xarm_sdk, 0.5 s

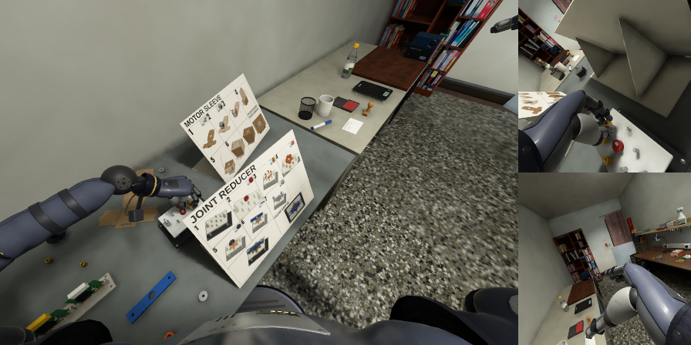R 470 -467 584, 91 -5 -40, 8 -95 31, 96, tips 15 -12 123, 21 106 124, 4 106 125, -13 107 122, -28 104 102. L 441 206 96, 2 -5 -100, -36 93 -6, 5, tips 15 -36 124, 24 -56 126, 7 -56 125, -10 -42 56, -22 -42 51. Base. Camera 125 -5 654, 62 -4 -79, -6 -100 0
right.set_servo_cartesian([469.8, -467.4, 584.4, 142.5, -59.5, 38.5])
right.set_gripper_position(850)
right.move_thumb(14.9, -12.0, 123.1)
right.move_index(21.1, 105.7, 124.2)
right.move_middle(3.9, 106.3, 125.3)
right.move_ring(-12.5, 106.7, 121.6)
right.move_little(-28.2, 104.4, 102.2)
left.set_servo_cartesian([441.4, 206.3, 96.3, -176.6, 0.0, -158.7])
left.set_gripper_position(46)
left.move_thumb(15.5, -35.9, 124.4)
left.move_index(23.8, -55.7, 125.6)
left.move_middle(6.7, -56.5, 125.2)
left.move_ring(-10.0, -42.0, 56.3)
left.move_little(-21.8, -41.9, 51.0)
base.move(0.0, 0.0, 0.0)

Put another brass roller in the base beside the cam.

right.set_servo_cartesian([470.0, -467.4, 584.3, 142.5, -59.5, 38.6])
left.set_servo_cartesian([441.8, 206.3, 86.3, -176.6, -1.8, -158.7])
left.set_gripper_position(0)
left.move_thumb(16.4, -47.7, 120.6)
left.move_index(22.1, -49.9, 123.6)
left.move_middle(6.3, -50.7, 122.4)
left.move_ring(-10.5, -41.5, 57.0)
left.move_little(-21.1, -41.3, 51.4)
